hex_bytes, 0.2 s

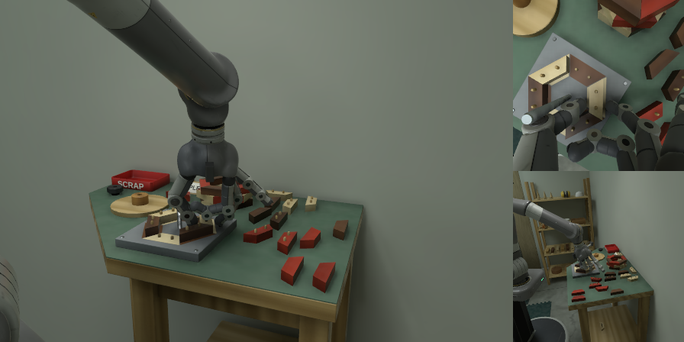R -94 291 748, -4 97 25, 99 0 16, 32, tips 0 -33 176, 30 126 155, 0 23 178, -30 -25 119. Camera 336, 0 25 97, 100 -1 0

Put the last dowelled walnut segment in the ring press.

8188007AB800800800CA6800800800800800800800800800800800800
